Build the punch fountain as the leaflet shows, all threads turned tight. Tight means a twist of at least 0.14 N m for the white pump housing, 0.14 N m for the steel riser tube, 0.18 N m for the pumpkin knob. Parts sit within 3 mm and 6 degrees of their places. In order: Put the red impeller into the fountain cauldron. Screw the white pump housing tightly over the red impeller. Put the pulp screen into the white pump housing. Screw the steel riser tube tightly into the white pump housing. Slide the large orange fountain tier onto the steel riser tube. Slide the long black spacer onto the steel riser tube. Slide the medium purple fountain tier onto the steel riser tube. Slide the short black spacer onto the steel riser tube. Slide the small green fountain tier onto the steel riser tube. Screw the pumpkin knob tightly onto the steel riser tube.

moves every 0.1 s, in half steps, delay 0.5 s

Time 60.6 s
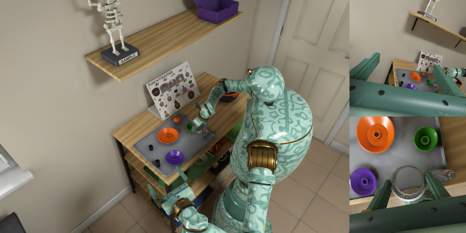C544 R523778516475593526573501568068e570734567 L482698373450507586585483550110e562744327

R516510614501516501500
R528510612503516500500
R539510610503514500500
R548510605501514501500
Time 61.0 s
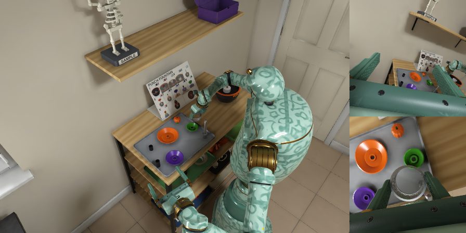C544 R522773538478593528580500560068e584731577 L482697373450507586585483550110e562744327

R560510600501516501500
R567510593500516500500
R573510588500514500500
R577510586500514500500
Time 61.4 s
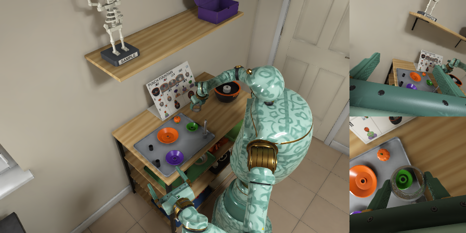C544 R526776562482593531586500551068e601725583 L482697373450507586585483550110e562744327

R582510582501516499500
R582510582503516500500
R582510582501514501500
R580510584500514500500
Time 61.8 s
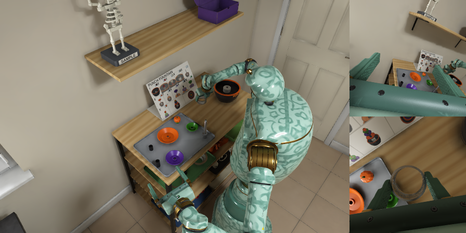C544 R539778583485593533591500542068e618713586 L482697373450507586585483550110e562744327

R580510584500514500500
R579510582501514501500
R582510582501512501500
R579510582500512500500
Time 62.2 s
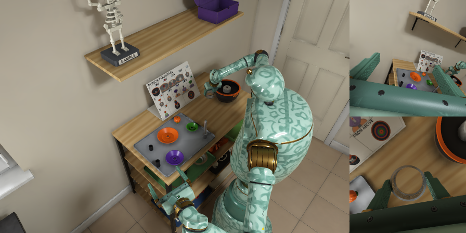C544 R556781600488593536595500532068e630698585 L482697373450507586585483550110e562744327

R578512581501510499500
R571516573501508499500
R554520557503506500500
R532524533
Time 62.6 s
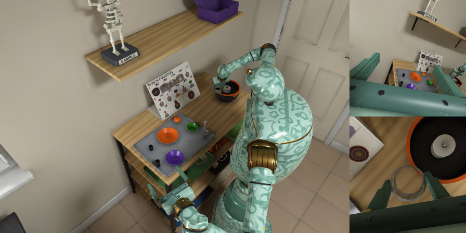C544 R573783618491593537597500522068e635689582 L482697373450507586585483550110e562744327

R515516514
hold
R500500500
hold
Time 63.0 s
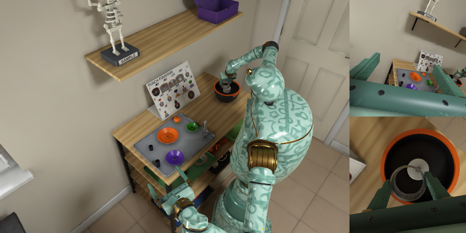C544 R589786634494593537599500516068e636688581 L482697373450507586585483550110e562744327

hold
R500504500
R501508499
R501510499
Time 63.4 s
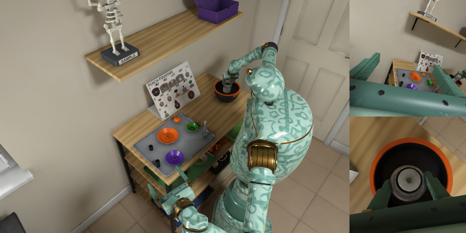C544 R592789637494592538599500515068e635689582 L482697373450507586585483550110e562744327

R500510500
R500512500
R500512500
R500510500
R501510501
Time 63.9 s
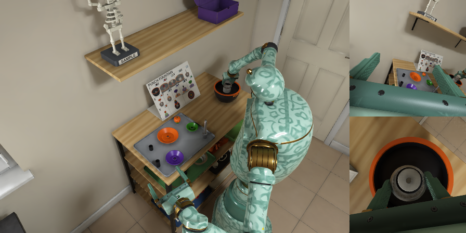C544 R592791637494592538599500515068e635690582 L482697373450507586585483550110e562744327

R501510501
R500510500
R501512499
R501512499
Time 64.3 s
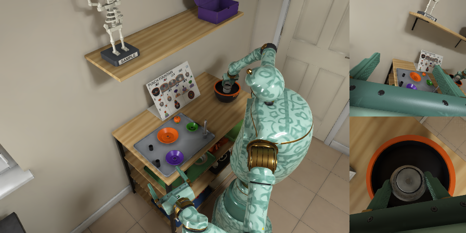C544 R592793637494592538599500515068e634691583 L482697373450507586585483550110e562744327

R501512499
R500498500500500500500
hold
R500494500500500500500
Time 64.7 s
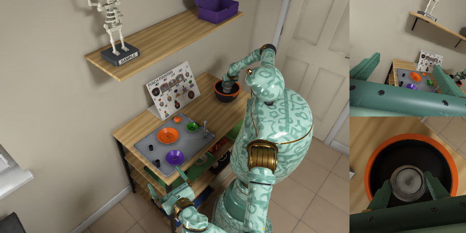C544 R592795637494592538599500515068e634693583 L482698373450507586585483550110e562744327

hold
hold
hold
hold
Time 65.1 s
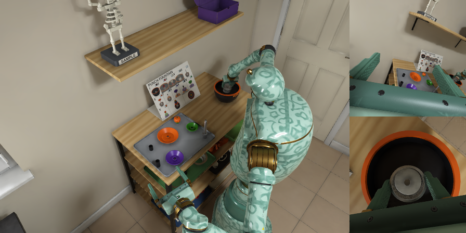C544 R592796637494592538599500515068e634693583 L482697374450507586585483550110e562744327

R500500500
R499502501
hold
R499502499499500499500
R500502497
R500504497
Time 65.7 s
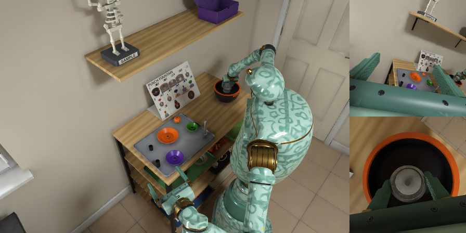C544 R592796637494592538599500515068e633693583 L482697373450507586585483550110e562744327

R503504497
R503504497
R504502499
R504502499
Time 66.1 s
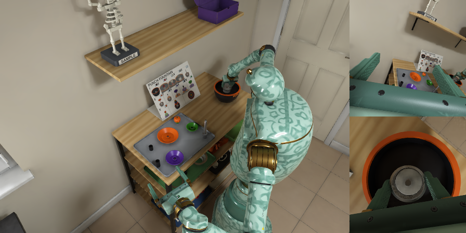C544 R591797637495593538599500515068e633694583 L482697373450507586585483550110e562744327

R504504502500500500500
R504504502
R503504503
hold
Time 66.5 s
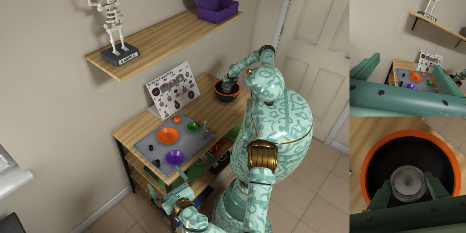C544 R592798637494592538599500515068e633694583 L482697373450507586585483550110e562744327

R500502503
hold
R499500501
R499502501
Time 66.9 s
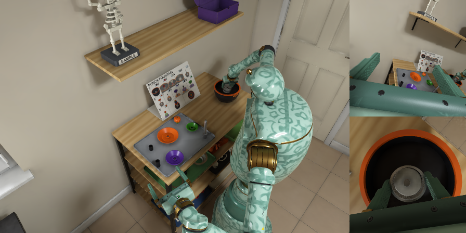C544 R592798637494592538599500515068e633695583 L482698373450507586585483550110e562744327

R497502500
R499502499
R499502496
R500504497
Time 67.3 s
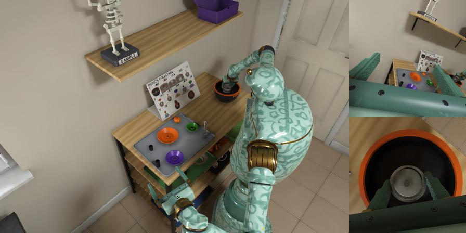C544 R592799637494592538599500515068e633695583 L482698373450507586585483550110e562744327

R501504499
R504502502
hold
R501500501
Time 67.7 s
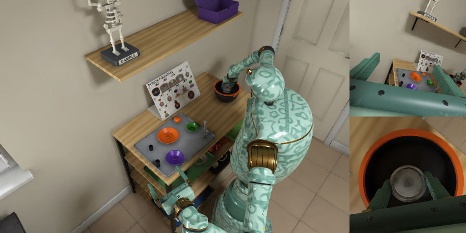C544 R591799637494592538599500515068e632696584 L482697373450507586585483550110e562744327

hold
hold
hold
R500504500
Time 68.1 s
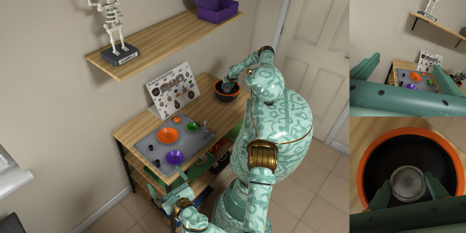C544 R592800637494592538599500515068e632696584 L482697373450507586585483550110e562744327

R500508500
R500510500
R501510499
R501512499
R501510499
R501508499
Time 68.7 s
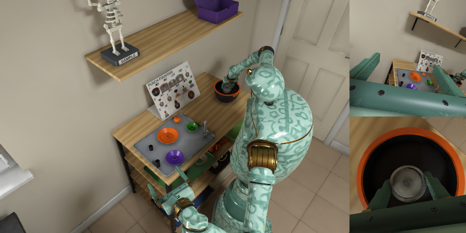C544 R592801637494592538599500515067e632697584 L482697373450507586585483550110e562744327

hold
R501498501
R501498501
hold
